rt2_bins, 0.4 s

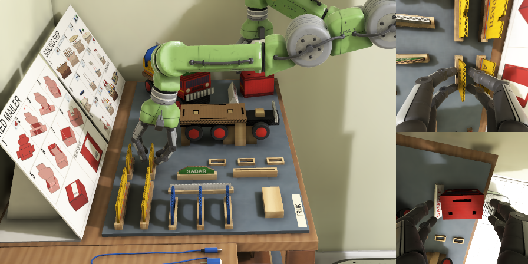R 432 -306 98, 0 0 -100, -98 -20 0, 106, tips 18 -61 146, 18 61 146, -18 61 146, -18 -60 146. L 720 153 55, 24 0 -97, 97 -1 24, 17, tips 18 16 146, 18 -16 146, -18 -17 146, -18 17 146. Base. Camera 578 1554 833, 2 -89 -46, -100 -1 -3

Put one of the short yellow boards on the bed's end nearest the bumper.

0 128 128 128 128 128 128 41 128 128 128 128 128 128 128 128 128 128 128 128 128 128 119 128 128 128 221 128 128 128 128 128 128 128 128 128 128 128 128 128 128 128
